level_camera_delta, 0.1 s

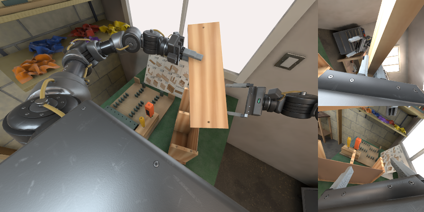R 305 377 300, -80 39 45, 17 -56 81, 110. L 152 233 379, 88 8 -46, -13 -90 -41, 15. Base. Head 34 55. Camera 761, 0 82 57, 100 0 0

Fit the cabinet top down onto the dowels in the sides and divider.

R500500500 L504557487491505504485 B500500500
